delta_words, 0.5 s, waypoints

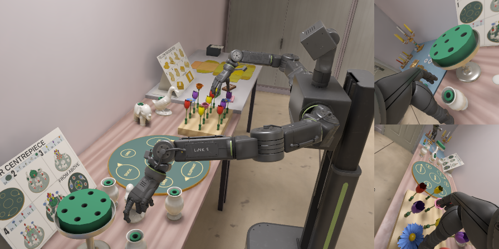R 212 696 1671, 0 100 0, -74 0 -68, 81, tips 13 -10 103, 18 89 104, 3 90 105, -11 90 102, -24 88 86. L -122 710 757, 1 100 1, 71 -1 71, 80, tips 13 7 104, 20 -86 106, 5 -86 106, -9 -33 55, -18 -32 50. Base. Camera 864, 1 48 88, 100 -3 0

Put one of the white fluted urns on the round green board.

R right 0 tipaway 0 L left 11 down 44 near 24 ccw 6 open 1t500501500i500500500m500500500r500500500l500500500 B500500500
